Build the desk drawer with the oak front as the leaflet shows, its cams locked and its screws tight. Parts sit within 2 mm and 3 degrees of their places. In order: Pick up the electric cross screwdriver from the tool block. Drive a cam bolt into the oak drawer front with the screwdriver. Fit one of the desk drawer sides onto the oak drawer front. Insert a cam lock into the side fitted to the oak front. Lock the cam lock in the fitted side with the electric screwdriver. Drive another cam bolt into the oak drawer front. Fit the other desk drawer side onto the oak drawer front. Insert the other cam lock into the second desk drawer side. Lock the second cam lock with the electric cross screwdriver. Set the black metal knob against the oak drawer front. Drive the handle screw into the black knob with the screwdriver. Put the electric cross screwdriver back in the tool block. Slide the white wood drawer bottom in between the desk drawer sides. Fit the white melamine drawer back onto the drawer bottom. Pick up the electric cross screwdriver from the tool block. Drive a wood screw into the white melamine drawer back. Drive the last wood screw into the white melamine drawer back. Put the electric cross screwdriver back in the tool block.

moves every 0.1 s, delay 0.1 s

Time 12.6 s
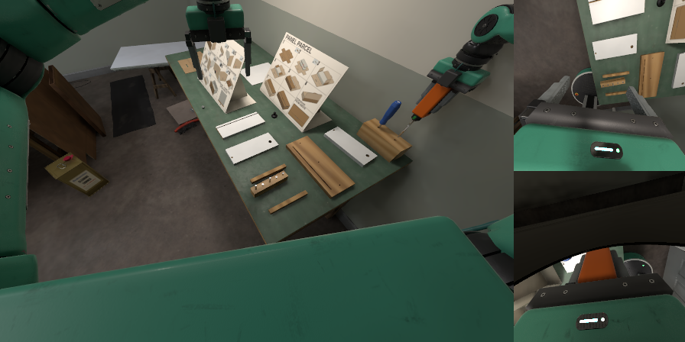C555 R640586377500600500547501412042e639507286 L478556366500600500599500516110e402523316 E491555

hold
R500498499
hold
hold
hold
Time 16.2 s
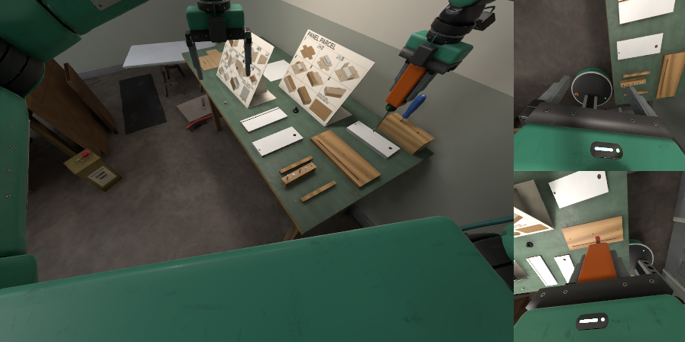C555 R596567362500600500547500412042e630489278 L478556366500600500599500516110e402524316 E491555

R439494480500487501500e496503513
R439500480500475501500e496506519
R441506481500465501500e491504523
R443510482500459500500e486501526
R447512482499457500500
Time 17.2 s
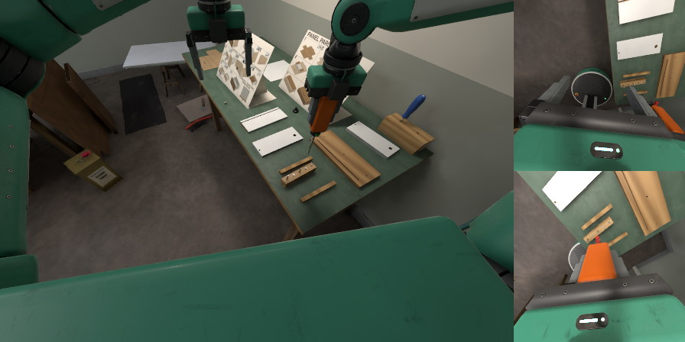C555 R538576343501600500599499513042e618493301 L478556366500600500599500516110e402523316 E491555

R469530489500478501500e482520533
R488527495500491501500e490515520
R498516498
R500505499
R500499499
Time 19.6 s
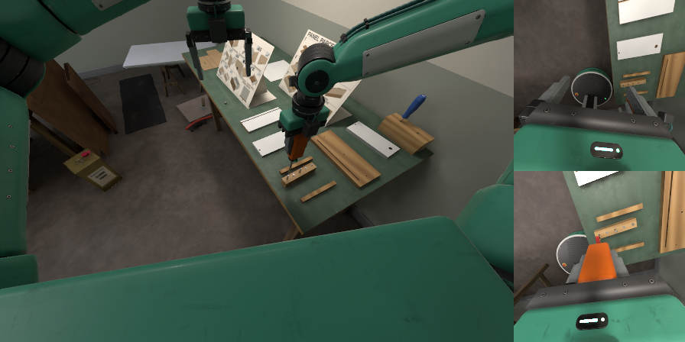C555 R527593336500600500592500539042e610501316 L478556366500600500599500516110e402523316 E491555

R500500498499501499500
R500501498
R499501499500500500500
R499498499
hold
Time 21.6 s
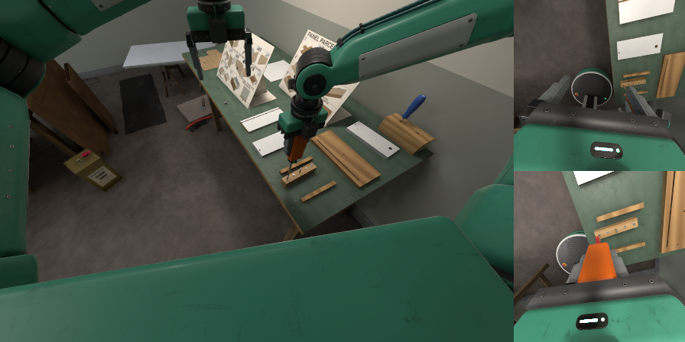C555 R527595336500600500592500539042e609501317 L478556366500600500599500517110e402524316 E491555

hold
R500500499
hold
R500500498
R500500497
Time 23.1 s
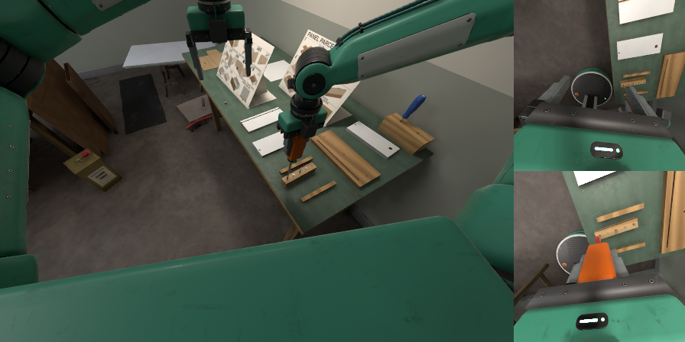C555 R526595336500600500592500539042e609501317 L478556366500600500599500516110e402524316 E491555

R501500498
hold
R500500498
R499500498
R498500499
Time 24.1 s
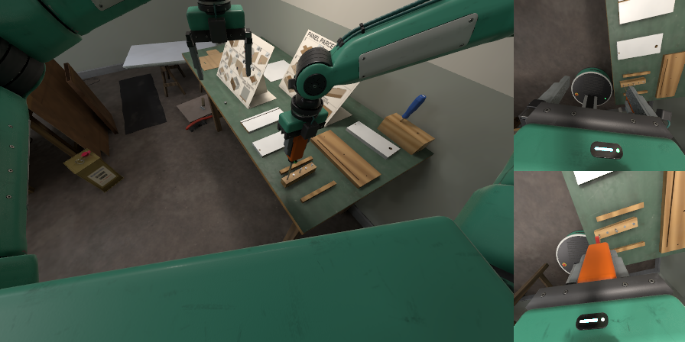C555 R527595335500600500592500539042e609501317 L478556366500600500599500517110e402524316 E491555

R500499499
R500493499
R499486499501500500500
R499477499
R499474498
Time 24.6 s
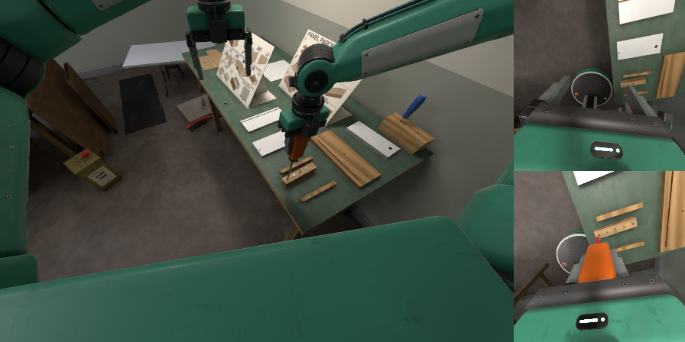C555 R527593335500600500592500539042e609500315 L478556366500600500599500517110e402523316 E491555

R499482499
R499493499
hold
hold
R514497501
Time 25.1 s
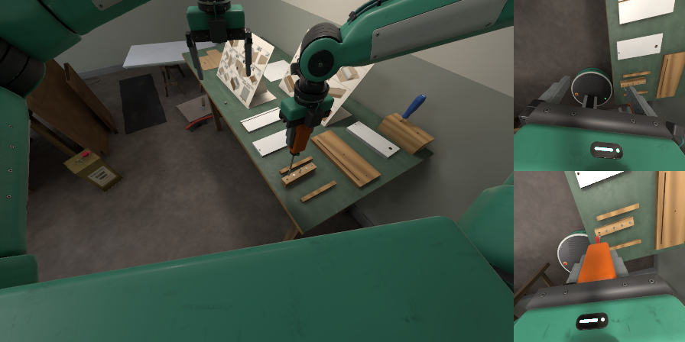C555 R527586335500600500592500539042e610498312 L478556366500600500599500517110e402523316 E491555

R530496503
R545495504e542520478
R554494505e547527473
R557493506
R557493506
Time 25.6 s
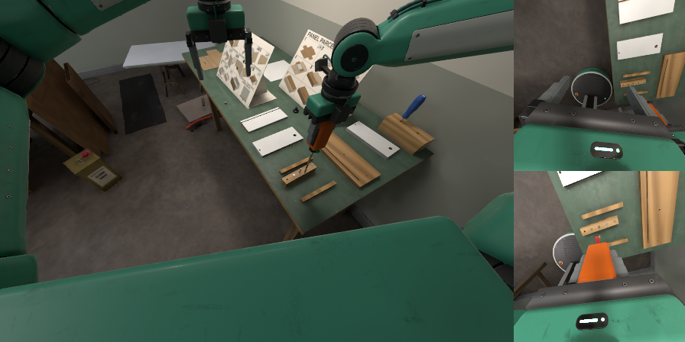C555 R544585338500600500592500539042e627505303 L478556366500600500599500516110e402524316 E491555

R557493507500499499500
R556494507
R557494507e529538470
R557493506
R558493506
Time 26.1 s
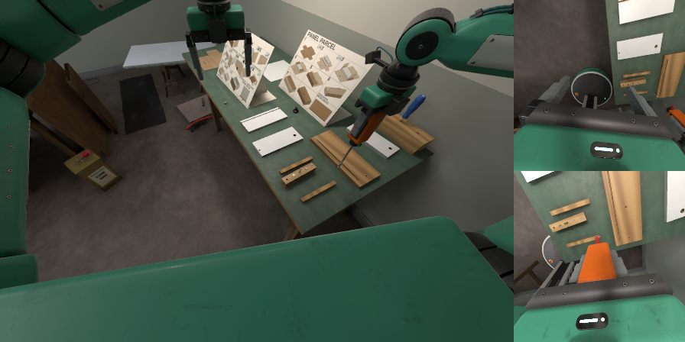C555 R575582342499600501592500540042e648524284 L478556366500600500599500516110e402524316 E491555

R557494507499500499500
R553500506
R547508505
R529518503
R510522501
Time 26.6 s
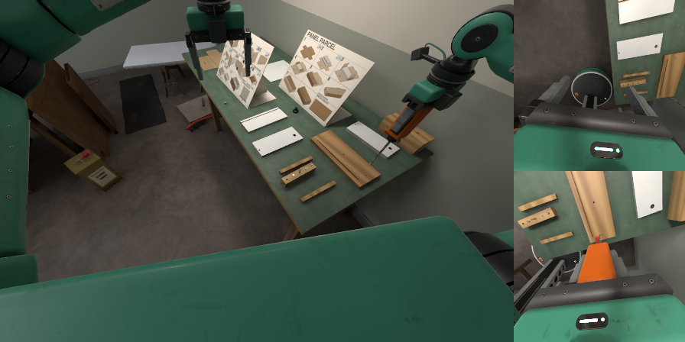C555 R604583346499600500592501540042e656544271 L478556366500600500599500516110e402524316 E491555

R500514499
hold
hold
hold
hold
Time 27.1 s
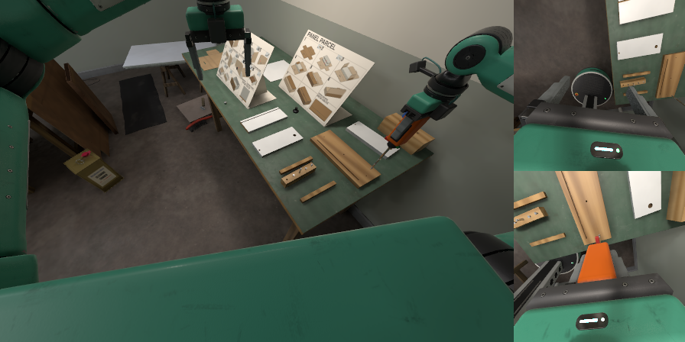C555 R607590347500600500592500540042e657547269 L478556366500600500599500517110e402524316 E491555

hold
R498501496
R496505494
R496506493
R496506493
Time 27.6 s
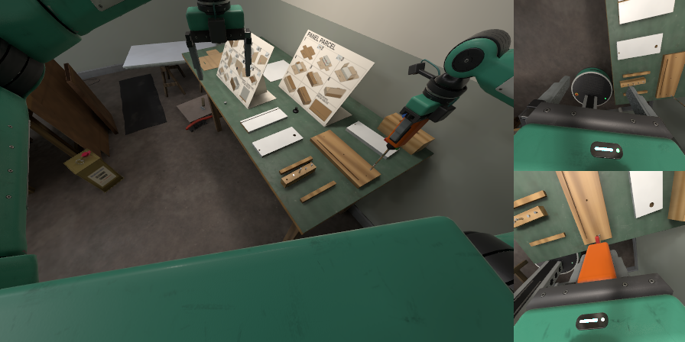C555 R606591346500600500592500540042e657549269 L478556366500600500599500516110e402524316 E491555

R496506492
R496506492
R498502495501500500500
R499499498
hold
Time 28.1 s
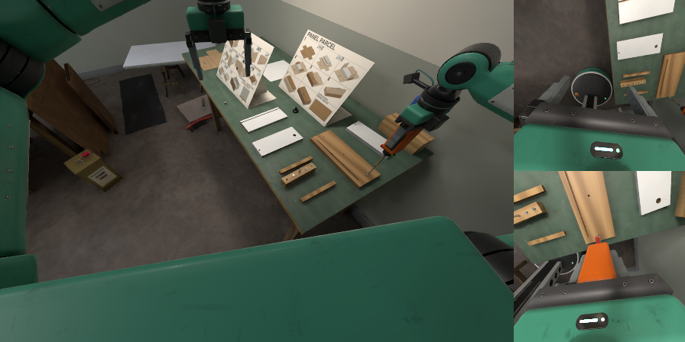C555 R605595343500600500592500540042e658553267 L478556366500600500599500516110e402524316 E491555

hold
hold
R499499499
R499501498
R499501498
R499498499
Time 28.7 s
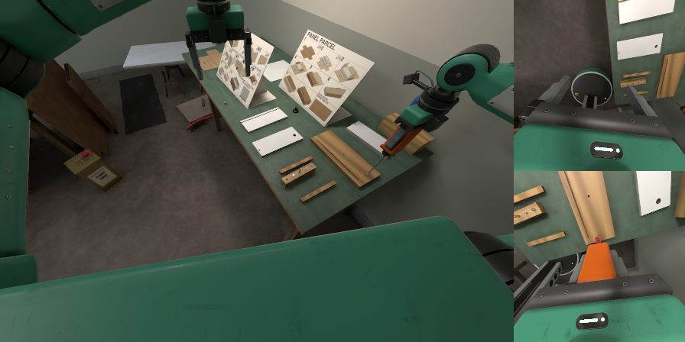C555 R605596343500600501592500540042e658553267 L478556366500600500599500517110e402524316 E491555

hold
hold
hold
hold
hold
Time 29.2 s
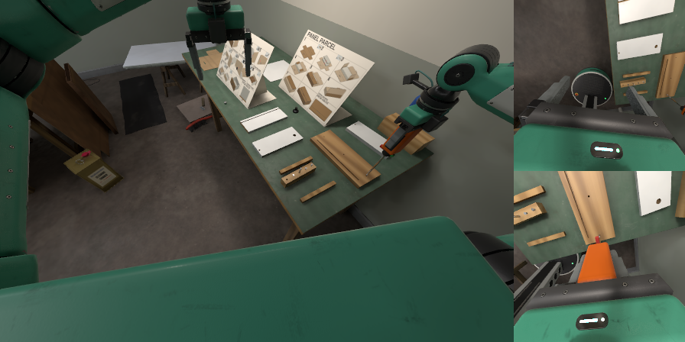C555 R605596343500600500592500540042e658553267 L478556366500600500599500516110e402524316 E491555

hold
hold
hold
R499499498
hold
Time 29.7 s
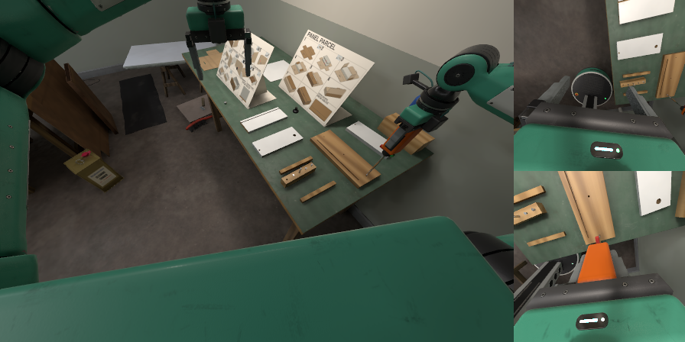C555 R605596343500600500592500540042e658553267 L478556366500600500599500516110e402524316 E491555

hold
hold
hold
R500498499
R500497499
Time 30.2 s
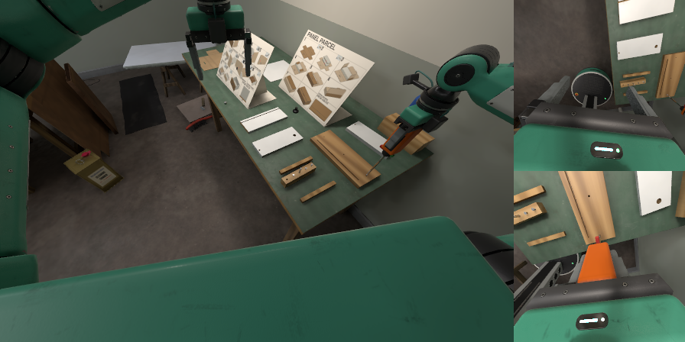C555 R605596343500600500592500540042e658553267 L478556366500600500599500517110e402524316 E491555

R500497498499500500500
hold
R499497498
R499497498
hold
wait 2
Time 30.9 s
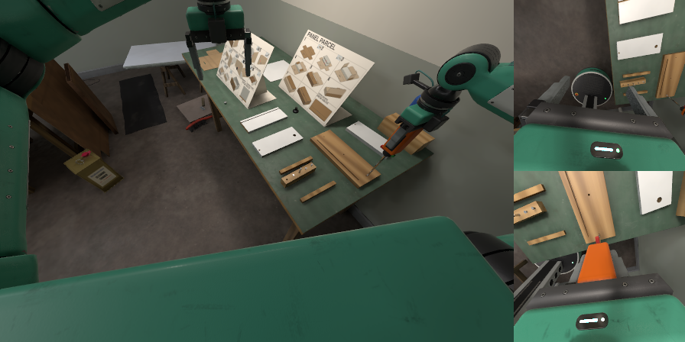C555 R605595343500600499592500540042e658553267 L478556366500600500599500516110e402524316 E491555

hold
R499497498
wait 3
R500499498
hold
R499500499
R499500499
R499498499
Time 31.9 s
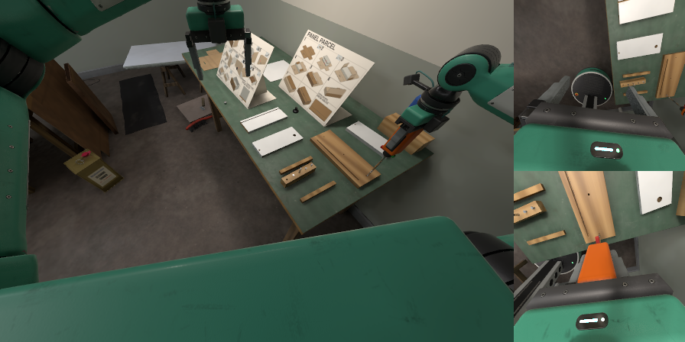C555 R605595342500600499592500540042e658553267 L478556366500600500599500516110e402524316 E491555

hold
hold
hold
hold
hold
hold
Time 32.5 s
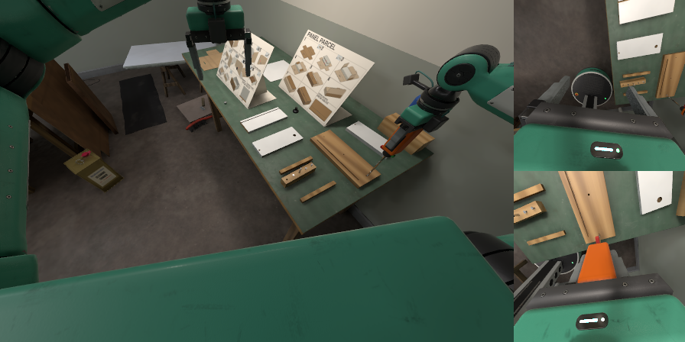C555 R605596343500600499592500540042e658553267 L478556366500600500599500516110e402524316 E491555

hold
hold
hold
R499499498
hold
hold
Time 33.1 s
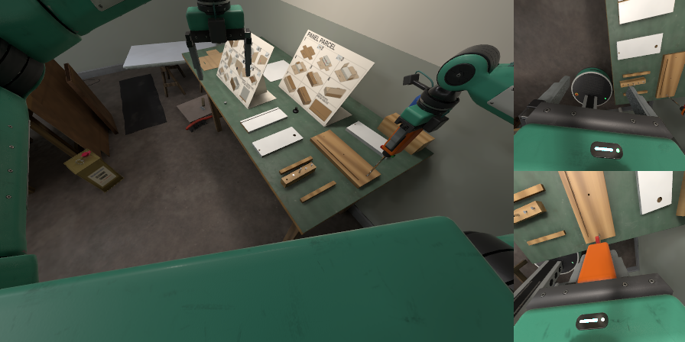C555 R605596342500600499592500540042e658553267 L478556366500600500599500516110e402524316 E491555

hold
R500498499
R500497499
R499497500501500499500
R498497502
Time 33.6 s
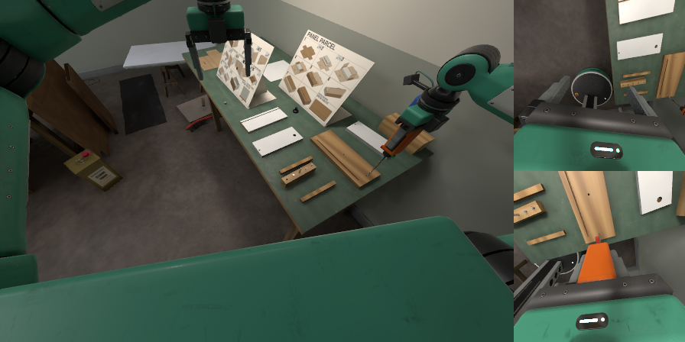C555 R605596342500600499592501540042e658553267 L478556366500600500599500517110e402524316 E491555

hold
hold
hold
hold
R499498498
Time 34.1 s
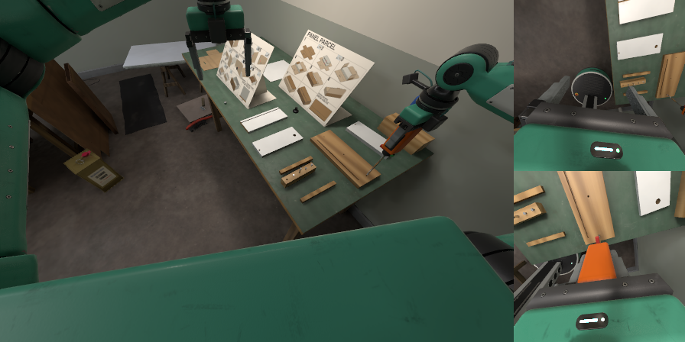C555 R605595343501600500592499540042e658552267 L478556366500600500599500517110e402524316 E491555

R499499498
R499500499
R499498499
hold
hold
hold
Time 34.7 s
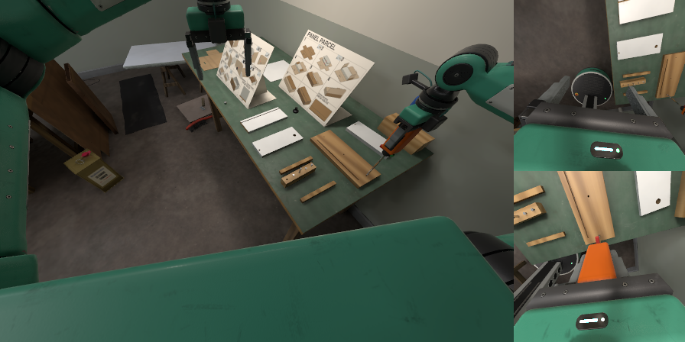C555 R605595343501600500592499540042e658552267 L478556366500600500599500516110e402524316 E491555

hold
hold
hold
hold
hold
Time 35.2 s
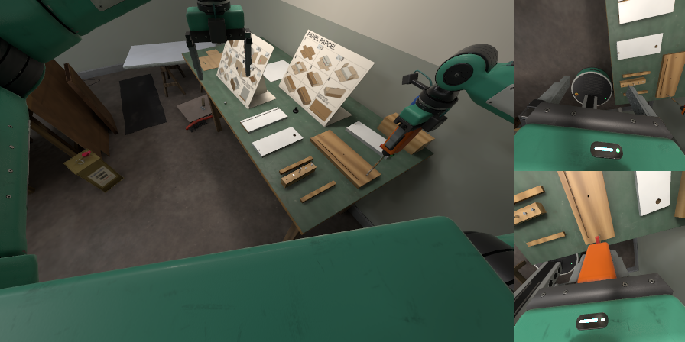C555 R605595343501600500592499540042e658552267 L478556366500600500599500516110e402524316 E491555

R499499499
hold
hold
hold
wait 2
R500498498
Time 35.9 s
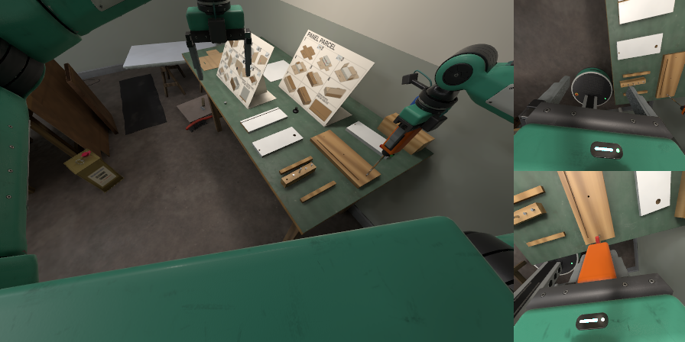C555 R605596343501600500592499540042e658551268 L478556366500600500599500517110e402524316 E491555

R500497496500500501500
R501497494
hold
R500498497
hold
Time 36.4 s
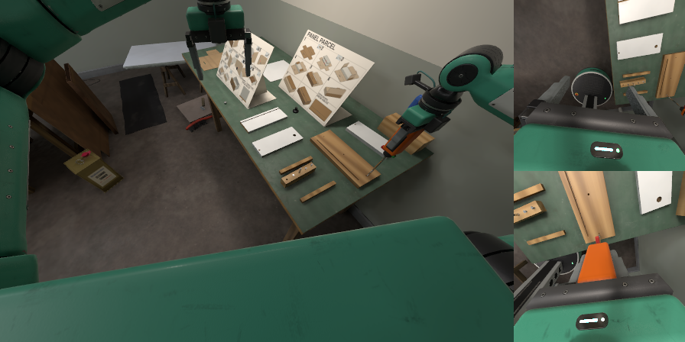C555 R605595342500600500592500540042e658554266 L478556366500600500599500516110e402524316 E491555

hold
hold
R499499499
R499500499
R499498498
hold
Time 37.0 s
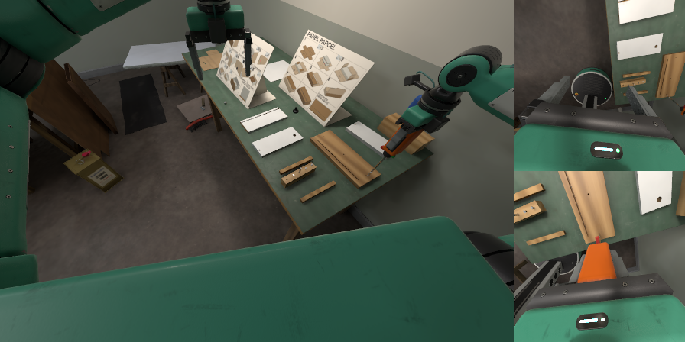C555 R605596342500600500592500540042e658554266 L478556366500600500599500517110e402524316 E491555

hold
hold
hold
hold
hold
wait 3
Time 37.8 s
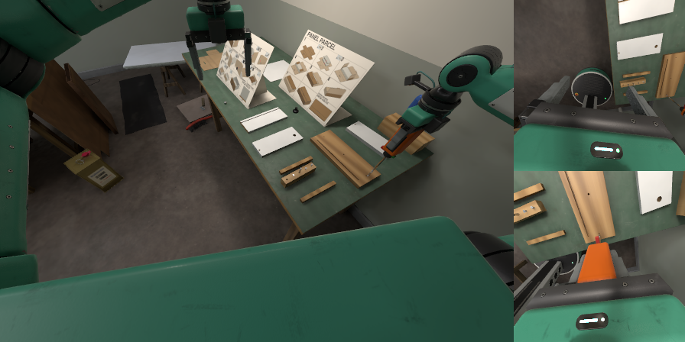C555 R605596342500600500592500540042e658554266 L478556366500600500599500516110e402524316 E491555

R499499499
hold
hold
hold
R500498499
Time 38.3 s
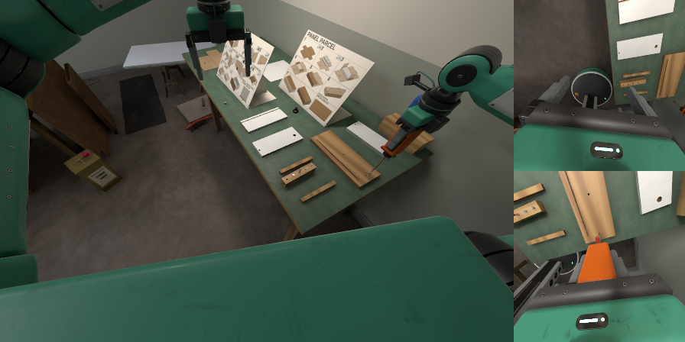C555 R605596342500600500592500540042e658554266 L478556366500600500599500516110e402524316 E491555

R499497499
R498497502
R496497504
hold
hold
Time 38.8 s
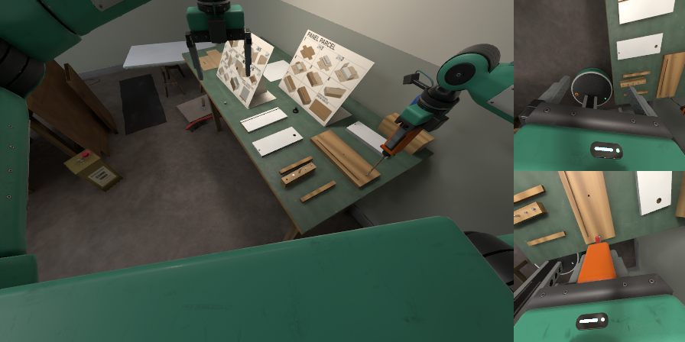C555 R605595343500600500592500540042e657552267 L478556366500600500599500516110e402524316 E491555

R500497499
hold
hold
hold
R499498499
R499499499
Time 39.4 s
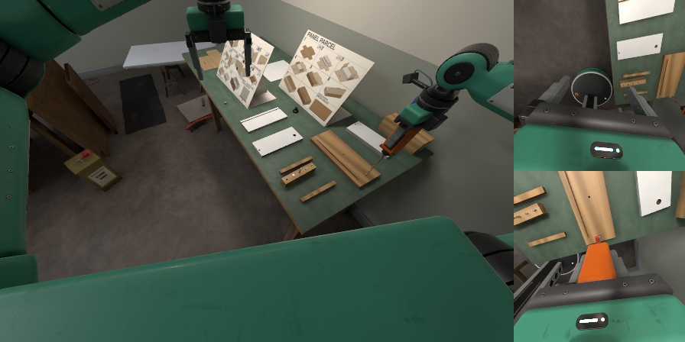C555 R605595344500600500592500540042e657551267 L478556366500600500599500516110e402524316 E491555

R499500499
R499501499
R499498498
hold
R500498499
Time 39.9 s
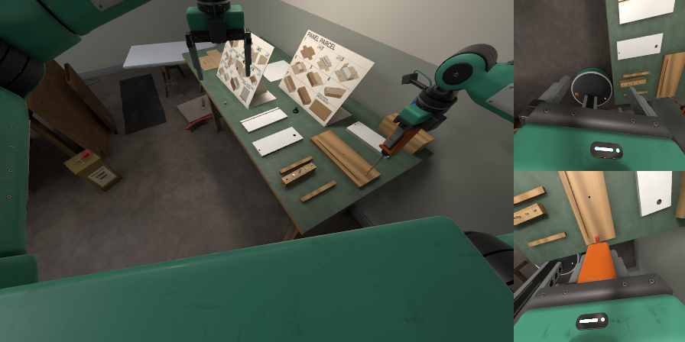C555 R605595344500600500592500540042e658551268 L478556366500600500599500517110e402524316 E491555

hold
hold
hold
hold
hold
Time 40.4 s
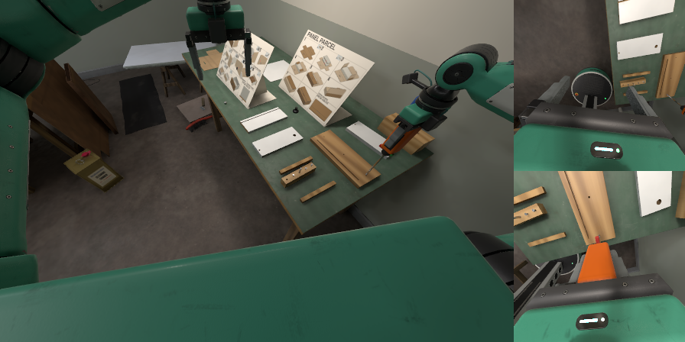C555 R605595344500600500592500540042e657551268 L478556366500600500599500516110e402524316 E491555

hold
R499499498
hold
hold
hold
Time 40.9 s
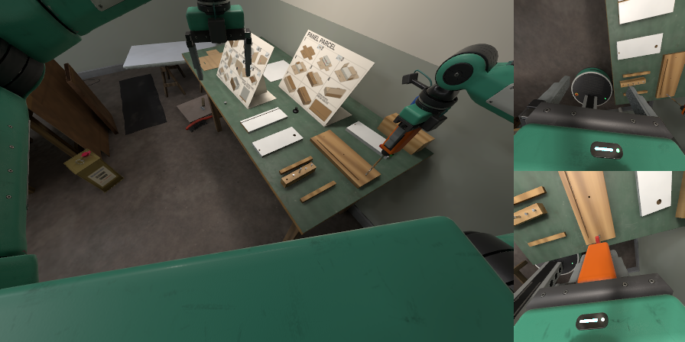C555 R605595344500600500592500540042e658551268 L478556366500600500599500516110e402524316 E491555

hold
R499498499
R499497499500499499500
R500497497
R499497496
R499497496
hold
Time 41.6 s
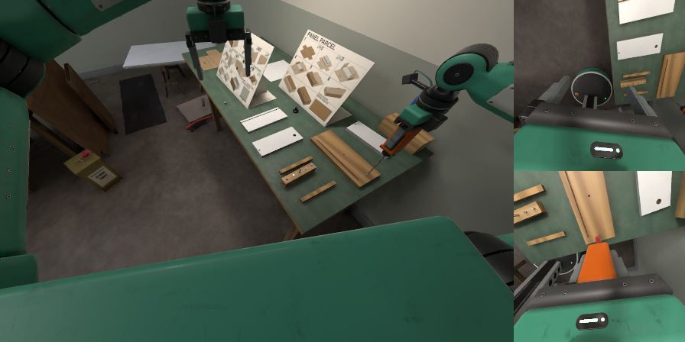C555 R605595343501600500591500541042e657552267 L478556366500600500599500516110e402524316 E491555

hold
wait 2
R499499499
R499500499
R499501499
R499501498500501500500
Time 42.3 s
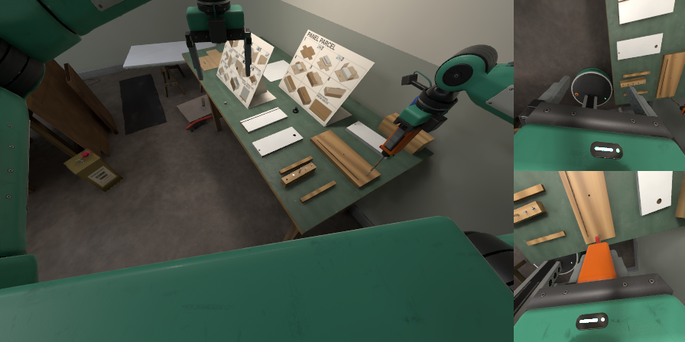C555 R605596343500600500591500541042e658552267 L478556366500600500599500516110e402524316 E491555

R499500498
R499498499500500500500
hold
hold
hold
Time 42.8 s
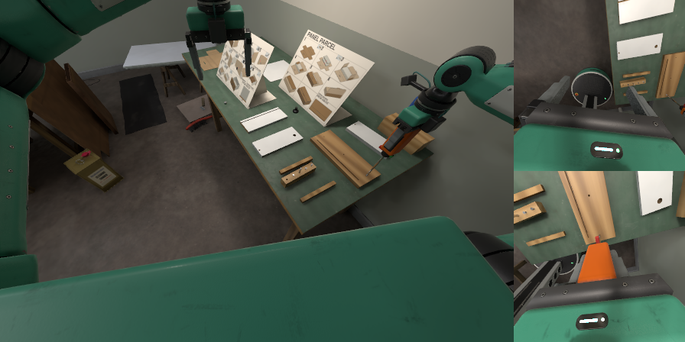C555 R605596343500600500592500540042e658552267 L478556366500600500599500517110e402524316 E491555

hold
hold
R499498498
hold
hold
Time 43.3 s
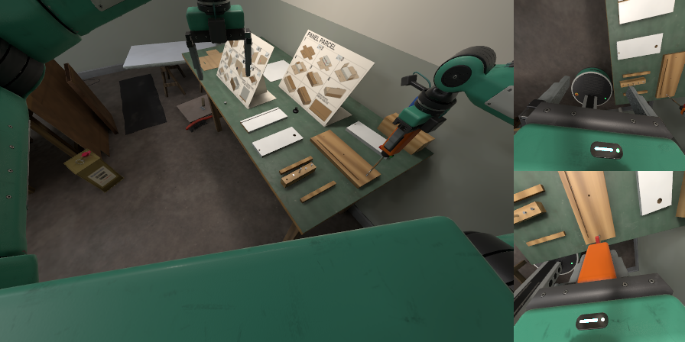C555 R605596343500600500592500540042e658552267 L478556366500600500599500516110e402524316 E491555

hold
hold
R499499499
hold
hold
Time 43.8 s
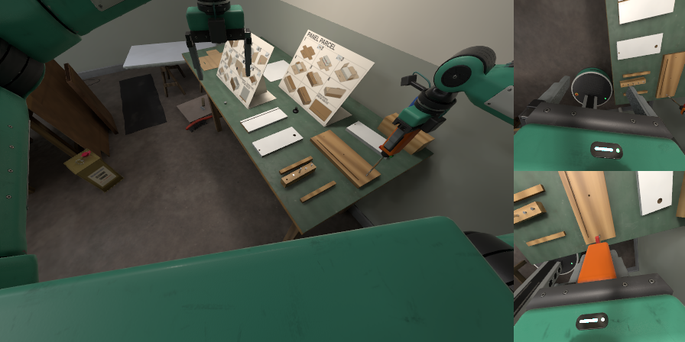C555 R605596343501600500592500540042e658552267 L478556366500600500599500516110e402524316 E491555

R500499498
R500500498
R499501498
R499502499
hold
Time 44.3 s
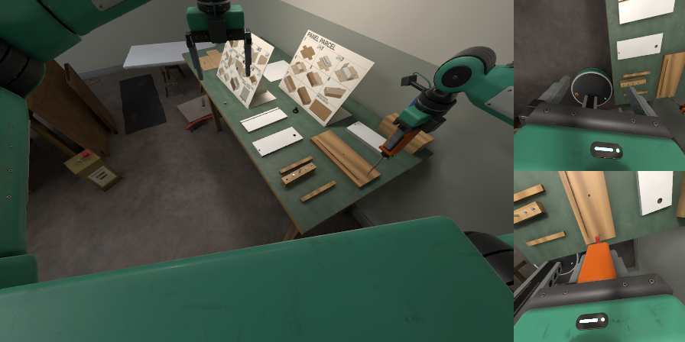C555 R605596343500600500592500540042e658552267 L478556366500600500599500516110e402524316 E491555

hold
R500503499
hold
hold
hold
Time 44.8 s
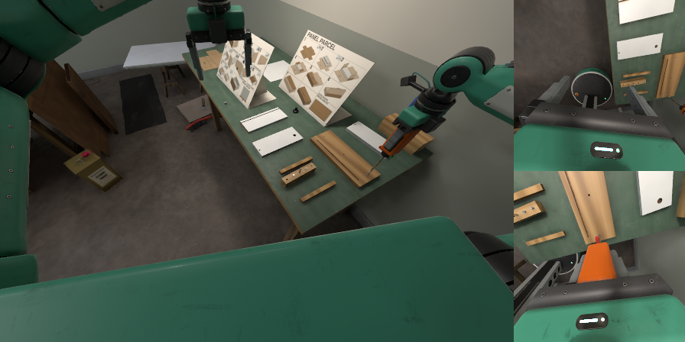C555 R605596343501600500591499540042e658552268 L478556366500600500599500516110e402524317 E491555

R499502499
hold
hold
hold
R499502499
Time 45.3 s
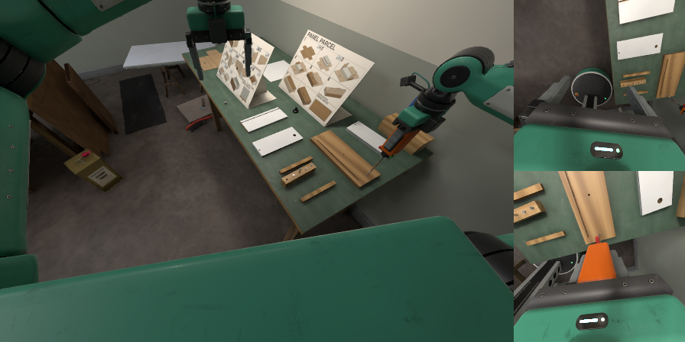C555 R605597343501600499591499540042e658551268 L478556366500600500599500516110e402524317 E491555

hold
R499503499
hold
hold
R500502499501501501500
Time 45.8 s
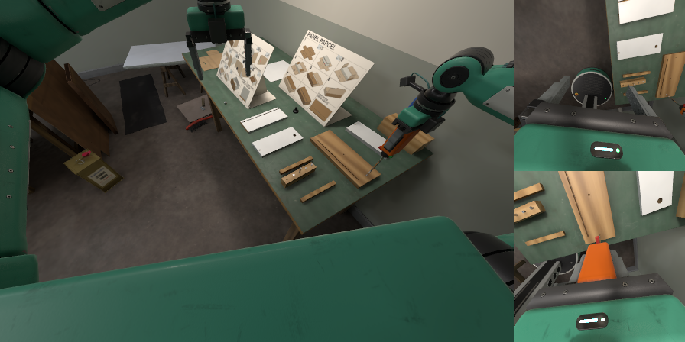C555 R605597343501600499591499540042e658551268 L478556366500600500599500516110e402524317 E491555

hold
R499502499
hold
hold
hold
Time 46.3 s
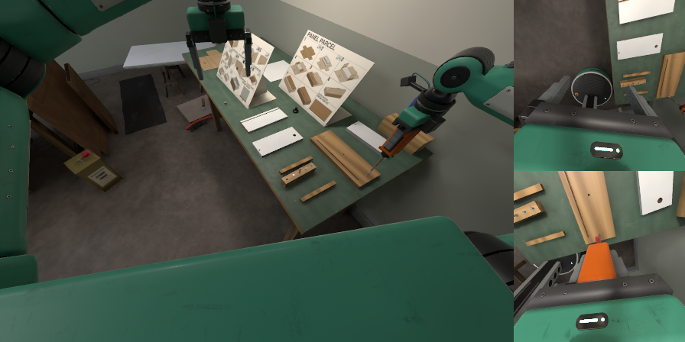C555 R605597343501600500592499540042e658552268 L478556366500600500599500516110e402524317 E491555

hold
hold
R499503499
hold
R499502499
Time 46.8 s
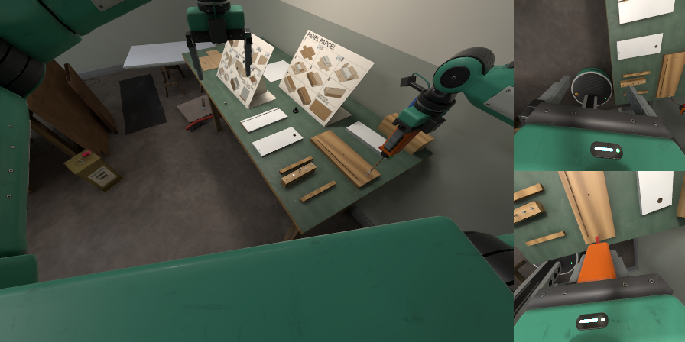C555 R605597343501600500592499540042e658552268 L478556366500600500599500516110e402524317 E491555

hold
hold
R499503499
hold
R499502499
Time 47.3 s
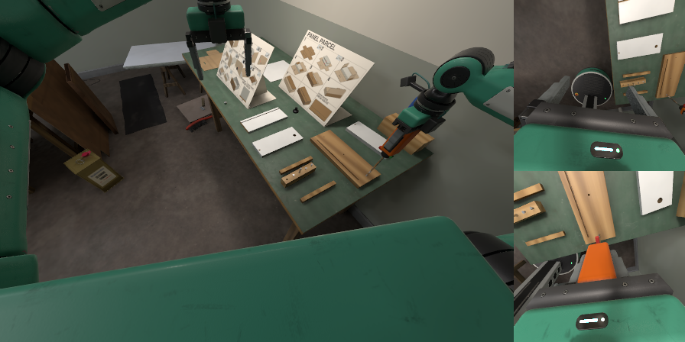C555 R605597343501600500592499540042e658552268 L478556366500600500599500517110e402524317 E491555

hold
hold
R499503499
hold
hold
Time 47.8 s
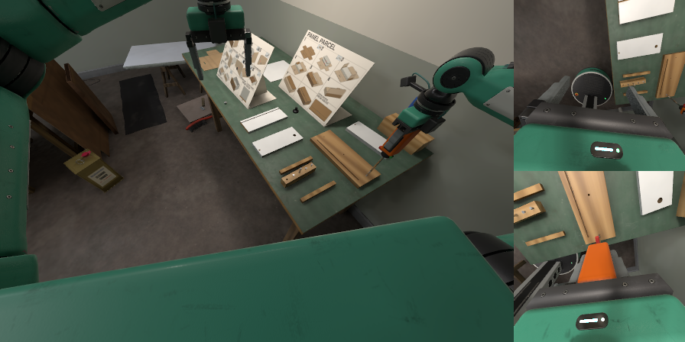C555 R605597343501600500592499540042e658552268 L478556366500600500599500516110e402524317 E491555

hold
hold
hold
R499502499
hold
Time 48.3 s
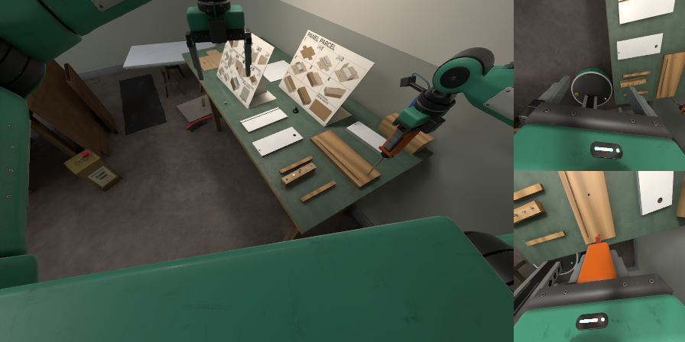C555 R605597343501600500592499540042e658552268 L478556366500600500599500516110e402524317 E491555

hold
hold
R499503499
hold
hold
